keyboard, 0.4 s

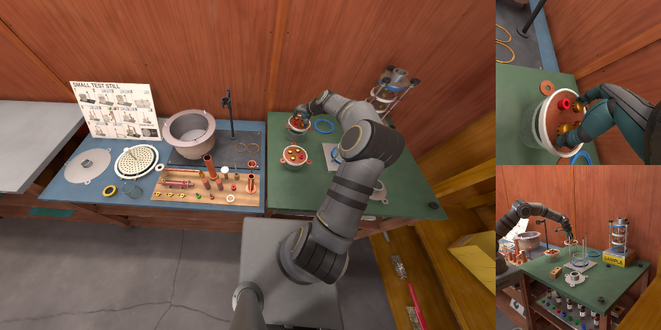R 254 560 618, 15 98 10, -47 -2 88, 68, tips 13 -1 105, 18 80 107, 3 80 106. Base. Camera 667, 0 84 54, 100 0 0

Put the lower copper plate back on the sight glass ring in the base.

> r16 s1 x15
